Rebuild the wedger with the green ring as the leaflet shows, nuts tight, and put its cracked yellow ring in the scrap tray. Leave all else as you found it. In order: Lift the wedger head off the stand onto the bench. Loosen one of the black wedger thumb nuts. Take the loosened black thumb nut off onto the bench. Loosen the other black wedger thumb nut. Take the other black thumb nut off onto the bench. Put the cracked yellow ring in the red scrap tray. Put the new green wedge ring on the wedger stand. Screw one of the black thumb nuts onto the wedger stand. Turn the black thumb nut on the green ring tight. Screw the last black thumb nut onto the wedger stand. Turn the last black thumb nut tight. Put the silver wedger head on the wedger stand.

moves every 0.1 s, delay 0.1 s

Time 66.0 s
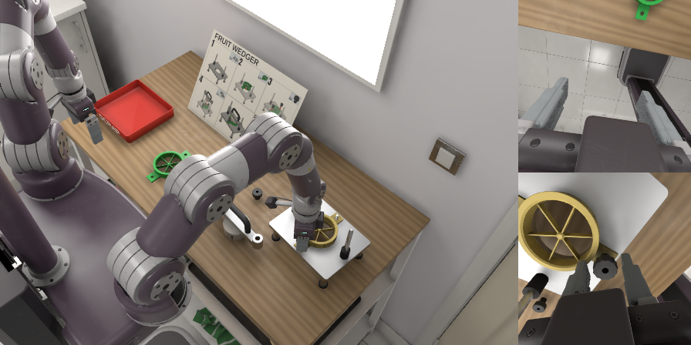C551 R527780419500600500468500405044e504660399 L381745487500600500569500428094e383623461

R500500499501555500500
R500500499501555500500
R500499499501555500500
R499499499500551500500
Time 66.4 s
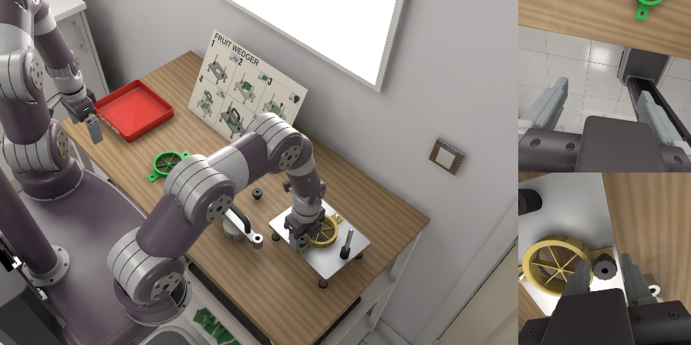C551 R528780419500600500410500457044e504660398 L381745487500600500569500428094e383623461

R499499499500533500500
R500499499500512500500
R500499499
R500500499500500500460
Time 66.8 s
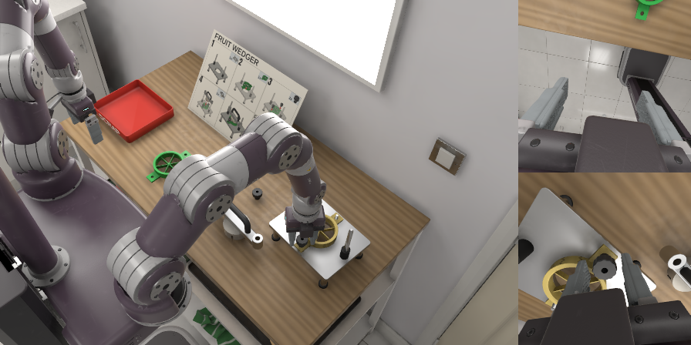C551 R528780419500600500400500495044e504660399 L381745487500600500569500428094e383623461

R500500499500500500460
R500499499500500500464
hold
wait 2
R500499499500478500500
